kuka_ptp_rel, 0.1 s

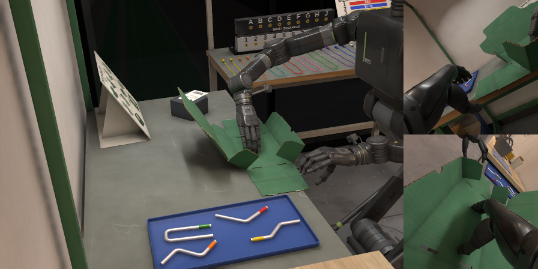R joints 69 28 -81 76 101 -56 -52, 503 -44 865, 2 3 -100, 3 100 3, 96, tips 15 -13 122, 21 106 124, 3 106 125, -13 107 122, -28 104 102. L joints -7 58 -35 126 -52 -49 98, 416 262 888, 72 -1 -69, -69 0 -72, 70, tips 15 -4 124, 21 -90 125, 4 -89 125, -12 -90 121, -28 -92 108. Torso joints 319. Base. Camera 958 1402 1646, -16 -88 -44, -98 21 -6

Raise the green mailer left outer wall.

R: PTP_REL {A1 0.08, A2 0.05, A3 0.01, A4 0.12, A5 -0.02, A6 -0.03, A7 0.10}
R: GRIP(89.1)
L: PTP_REL {A1 1.91, A2 -2.12, A3 -0.45, A4 -2.71, A5 -1.17, A6 0.54, A7 0.25}
L: GRIP(70.7)
